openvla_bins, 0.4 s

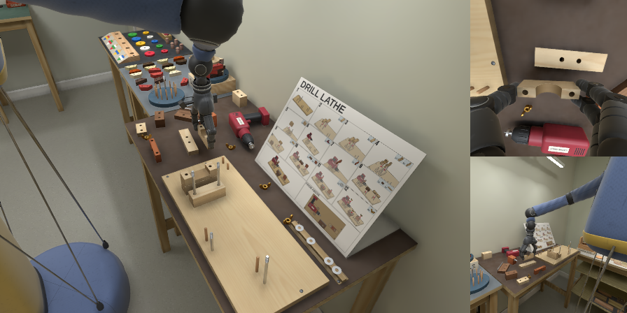R -109 -83 1207, 0 78 63, -39 -58 72, 98, tips 0 -63 177, 15 60 178, -15 54 178. Base. Camera 749, 0 -78 -63

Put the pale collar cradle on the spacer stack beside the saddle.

131 107 73 129 158 152 139 128 128 128 128 128 128 128 128 128 128 128 128
